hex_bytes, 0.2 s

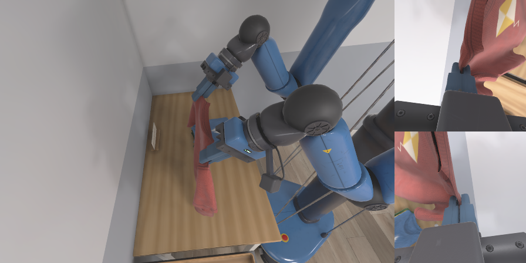R -21 352 438, -68 69 -23, -70 -71 -6, 6. L -2 353 227, -71 70 11, 70 71 7, 3. Base. Camera 815, -5 76 65, 100 6 0

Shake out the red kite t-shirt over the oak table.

800800800800800800F73800800800800800800FB6800800800
